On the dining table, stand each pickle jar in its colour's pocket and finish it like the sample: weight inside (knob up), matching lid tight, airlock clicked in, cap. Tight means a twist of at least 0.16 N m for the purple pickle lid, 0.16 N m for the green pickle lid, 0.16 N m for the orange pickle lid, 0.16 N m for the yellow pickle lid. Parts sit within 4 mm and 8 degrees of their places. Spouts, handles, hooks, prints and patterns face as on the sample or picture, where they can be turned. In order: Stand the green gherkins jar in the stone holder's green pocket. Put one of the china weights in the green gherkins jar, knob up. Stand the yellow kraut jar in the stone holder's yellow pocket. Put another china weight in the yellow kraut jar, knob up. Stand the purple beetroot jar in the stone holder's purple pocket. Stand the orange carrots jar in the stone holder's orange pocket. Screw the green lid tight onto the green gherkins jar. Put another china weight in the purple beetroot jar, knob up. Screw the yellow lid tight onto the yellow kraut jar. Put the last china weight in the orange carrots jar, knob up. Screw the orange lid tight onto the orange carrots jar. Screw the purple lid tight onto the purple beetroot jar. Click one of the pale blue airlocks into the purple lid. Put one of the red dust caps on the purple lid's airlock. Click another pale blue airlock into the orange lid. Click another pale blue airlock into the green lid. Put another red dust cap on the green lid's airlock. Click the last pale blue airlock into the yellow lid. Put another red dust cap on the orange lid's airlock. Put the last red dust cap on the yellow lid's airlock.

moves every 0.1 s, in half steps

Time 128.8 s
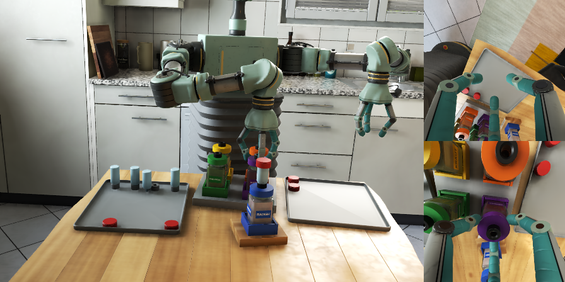C516 R534595539499600500587500450051t500466646i528516646m470516646e468552551 L622578566500600500582500443049t500533647i528484647m472484646e658532621

R496500499500498500500t500499500i501500500m499500500
R496500499502492500500t500498500i502501500m499501500
R496502497502472500500t500496500i503501500m498501500
R496502497502446500500t500496500i503501500m498501500
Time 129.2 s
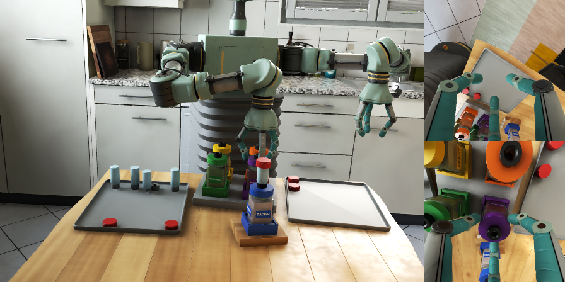C516 R533595539499600500590501455058t500462646i531518646m467518646e467551550 L622578566500600500582500443049t500533647i528484647m472484646e658532621

R499502496500408498500
R501502496500378498500t500499500m499501499
R501502496500356498500i502501500
R501502496500346500500t500499500i503502500m499501500
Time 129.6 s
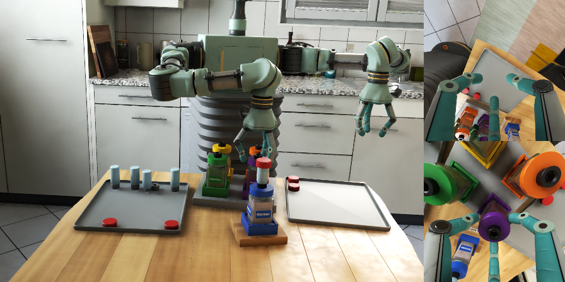C516 R533595539500600500599500512062t500461646i533519646m466519645e466547550 L622578566500600500582500443049t500533647i528484647m472484646e658532621

R501502496500340500500m499501501
R501502496500340500500m499501501
R498504498502338500500
R498504498502338500500
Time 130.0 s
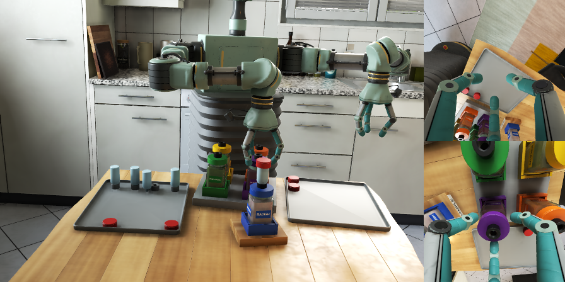C516 R533595539500600500559500580065t500460646i535520646m465520646e465541549 L622578566500600500582500443049t500533647i528484647m472484646e658532621

R499504496502338500500
R499502496500338500500e494462499
R501502496500340500500
R501502496500338500500
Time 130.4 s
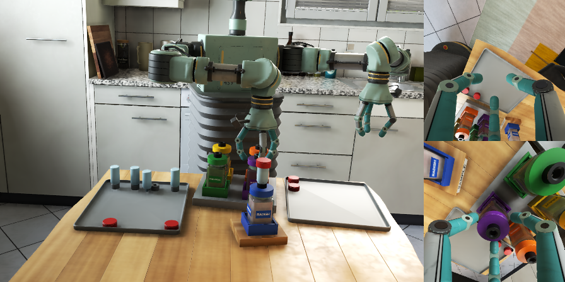C516 R533595539500600500482500598065t500460646i535520646m465520646e465535549 L622578566500600500582500443049t500533647i528484647m472484646e658532621

R501502496500338500500
R499504496502338500500
R499502496502338500500
R499504496502346500500
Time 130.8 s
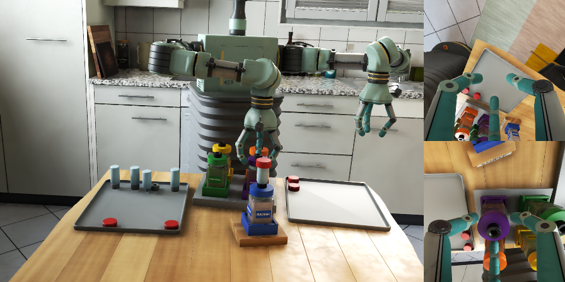C516 R533595539499600500416500554065t500460646i535520646m465520646e466530549 L622578566500600500582500443049t500533647i528484647m472484646e658532621

R501502496500384500500
R501502496500428500500
hold
hold
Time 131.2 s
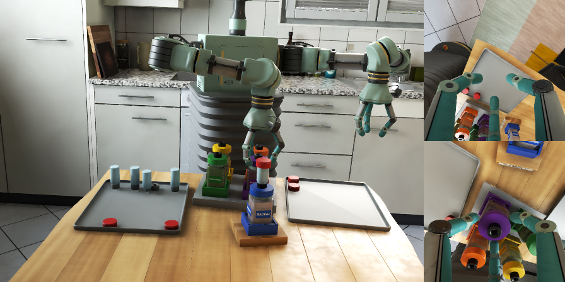C516 R533594539499600500402499518065t500460646i535520646m465520646e466527549 L622578566500600500582500443049t500533647i528484647m472484646e658532621

hold
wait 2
R499504496500502498500t500503500i497498500m504498500
Rt500504500i496498500
R498504498500504498500m504498500
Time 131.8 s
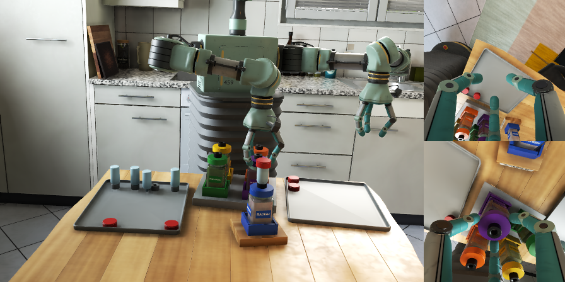C516 R533595539500600500401500516060t500462646i533519646m467519646e466527549 L622578566500600500582500443049t500533647i528484647m472484646e658532621

R500504498500510500500t500504500i496498500m504498500
R500504498500530500500t500501500i499500500m501500500
R501504496502554500500t500513497i483490495m517490494
R499504496502592500500t500526490i467482483m532482483
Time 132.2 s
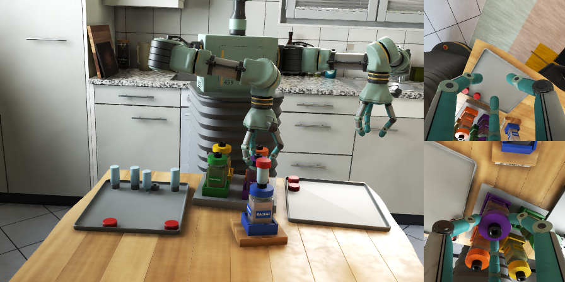C516 R533595539500600500405500531052t500465646i531517646m472516646e466528549 L622578566500600500582500443049t500533647i528484647m472484646e658532621

R499504496500624500500t500532485i460477475m538478476
R499504496500646500500t500528488i464481480m533481481
R498502498500658500500t500524491i468483484m529483485
R498502498500662500500t500521492i470485486m527485487e490532498
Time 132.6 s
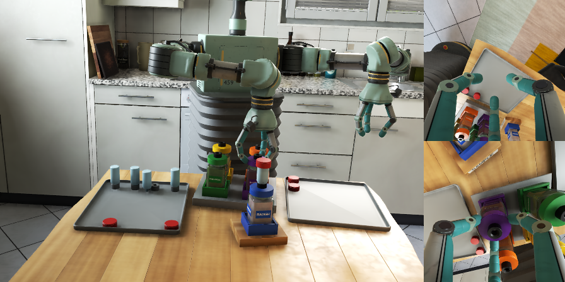C516 R533595539500600500448500586051t500467645i530517646m472516645e465531549 L622578566500600500582500443049t500533647i528484647m472484646e658532621

R498504498500666500500t500520493i472486487m525486488
R498504498500666500500t500518493i474487488m524487489
R498504498500666500500t500518494i475487489m523487490
R498504498500666500500m523488490
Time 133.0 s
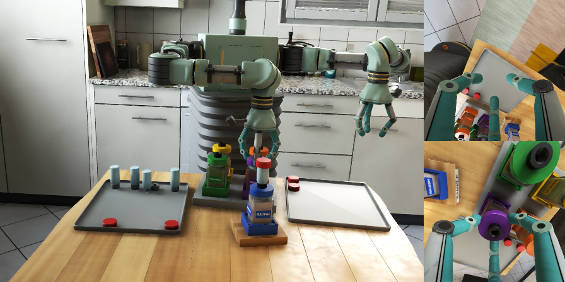C516 R533595539500600500528500596051t500466645i530517646m472516646e465537549 L622578566500600500582500443049t500533647i528484647m472484646e658532621

R500506498500666500500
R500506498500666500500
R500506498500666500500
R500506498502666500500
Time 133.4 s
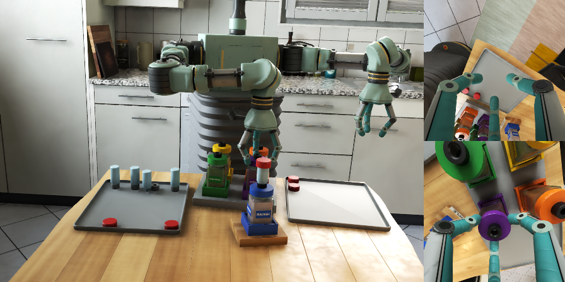C516 R533595539500600499590500543051t500466645i530517646m472516646e465543549 L622578566500600500582500443049t500533647i528484647m472484646e658532621

R500506498502666500500
R500506498502664500500
R500506500500658500500
R500506500500618500500
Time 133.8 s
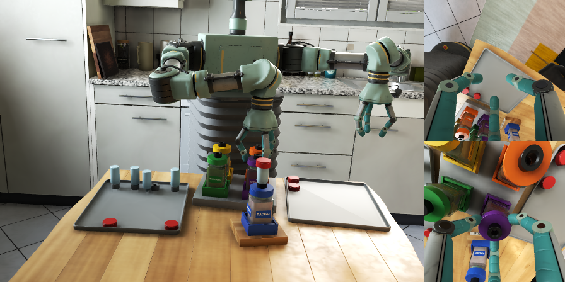C516 R533595538500600500596500472051t500466645i530517646m472516646e466549550 L622578566500600500582500443049t500533647i528484647m472484646e658532621

R500506500500574500500t500517494m522488490
hold
hold
hold
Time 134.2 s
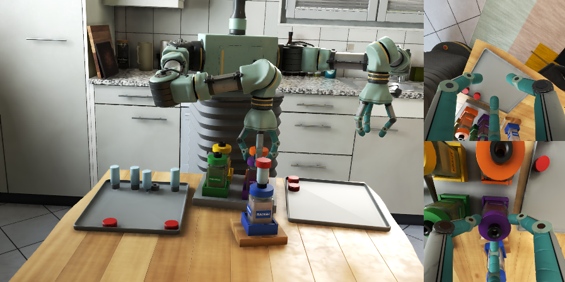C516 R533595539500600499582500443051t500466645i530517646m472516646e467552551 L622578566500600500582500443049t500533647i528484647m472484646e658532621

hold
R500504498502498500500t500513496i481490493m518491494
R500502498502496500500t500504499i493497498m506497498
R500502498502494500500t500499500i501500500m499500500
R500502498502488500500t500498500i502501500m498501500
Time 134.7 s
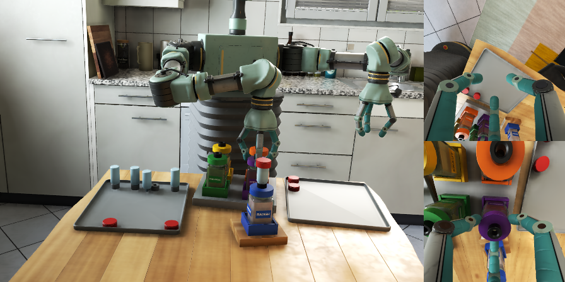C516 R533595539500600500582500443053t500466646i530518646m471517646e467551551 L622578566500600500582500443049t500533647i528484647m472484646e658532621

R500504498500470500500t500497500i503501500m498501500
R500504498500444500500t500496500i503501500m498502500e492486497
R501504496500406500500t500497500
R500502498502370500500
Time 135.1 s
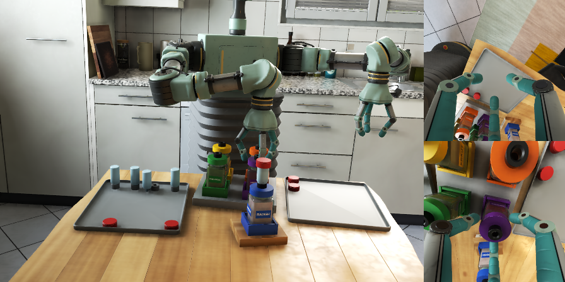C516 R533595539499600500593500463061t500461646i534519646m467519646e466550550 L622578566500600500582500443049t500533647i528484647m472484646e658532621

R501502496502344500500
R501502496502332500500
R501502496502326500500
R499502496502326500500
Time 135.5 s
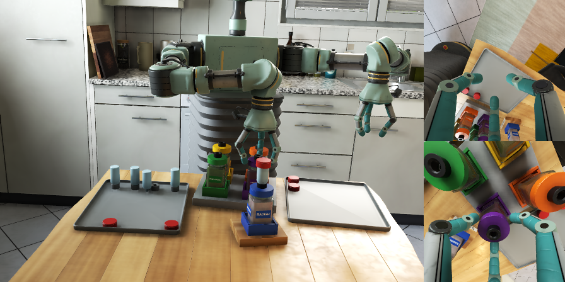C516 R533595539499600500591501541062t500461646i534520646m467519646e466544549 L622578566500600500582500443049t500533647i528484647m472484646e658532621

R499502496502324500500m499501500
R499504496502324498500t500499500i501501500m498501500e490456498
R499502496502324498500t500498501
R501504496502324498500m498501501
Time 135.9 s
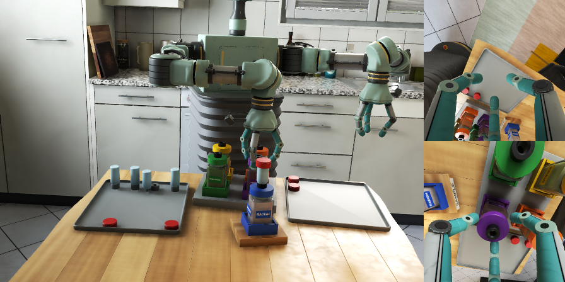C516 R533595539499600500537500593063t500461646i534520646m466520646e465537549 L622578566500600500582500443049t500533647i528484647m472484646e658532621

R501502496500324500500
R500502498500324500500
R500502498500324500500i501500501
R498502498500324500500
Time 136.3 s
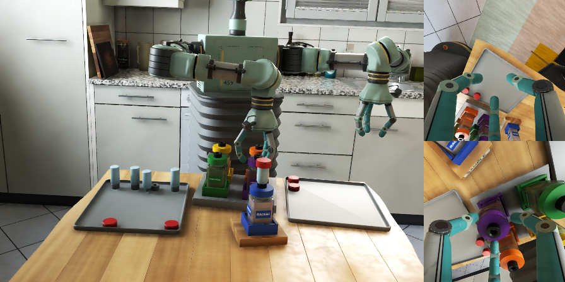C516 R533595539500600500442500581066t500459647i535520646m464521647e466531549 L622578566500600500582500443049t500533647i528484647m472484646e658532621

R499504496502324500500
R499504496502324500500
R499504496502324500500
R501502496500332500500e495470503
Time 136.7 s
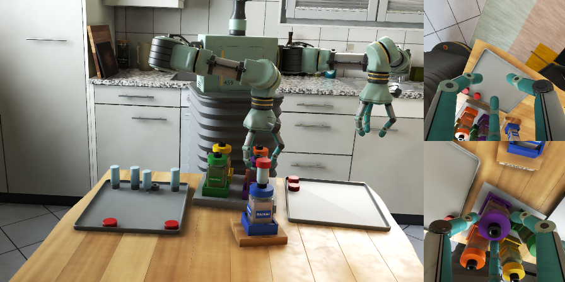C516 R533595539499600500400499506066t500459647i536521647m464521647e466526549 L622578566500600500582500443049t500533647i528484647m472484646e658532621

R501502496500374500500
R501502496500422500500
hold
hold
